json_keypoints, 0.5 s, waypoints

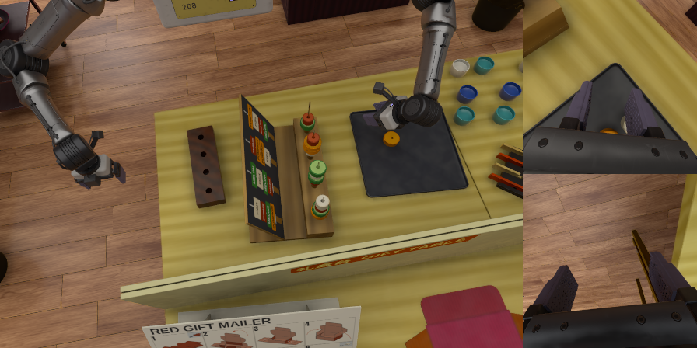R 376 -413 88, 0 0 -100, 0 100 0, 94. L 307 420 101, -53 -42 -74, -62 79 -1, 44. Base. Camera 877 36 1047, -41 1 -91, 15 99 -5
{"right": {"points": [376.4, -413.2, 207.9, 376.5, -470.3, 87.9, 376.4, -356.3, 87.8]}, "left": {"points": [370.2, 469.7, 189.9, 287.2, 445.0, 100.9, 326.8, 394.3, 101.3]}, "base": [0.0, 0.0, 0.000]}

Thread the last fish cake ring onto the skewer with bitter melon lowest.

{"right": {"points": [376.4, -413.0, 208.1, 376.4, -470.1, 88.2, 376.4, -356.1, 88.1]}, "left": {"points": [376.1, 511.0, 153.8, 289.7, 516.4, 64.7, 310.1, 455.3, 64.5]}, "base": [0.2, 0.0, 0.000]}
